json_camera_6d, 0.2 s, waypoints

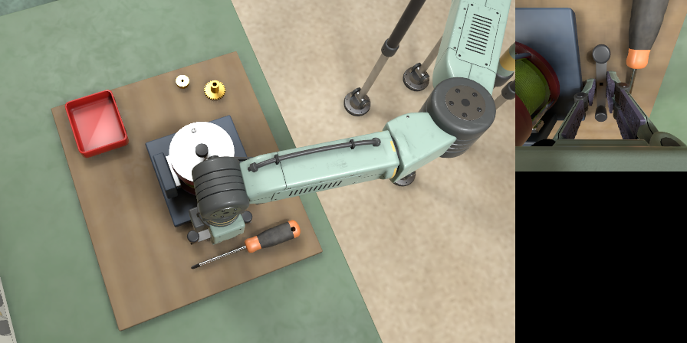R -67 100 958, -7 31 95, 37 89 -27, 19. Base. Camera 1752, 7 -32 -95
{"arm": {"position": [-0.067, 0.100, 0.958], "rotation": [0.928, -0.329, 0.176, 0.367, 0.891, -0.269], "gripper": 0.019}, "base": [0.000, 0.000, 0.000]}

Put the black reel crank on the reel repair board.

{"arm": {"position": [-0.067, 0.100, 0.958], "rotation": [0.928, -0.329, 0.176, 0.367, 0.890, -0.270], "gripper": 0.027}, "base": [0.000, 0.000, 0.000]}
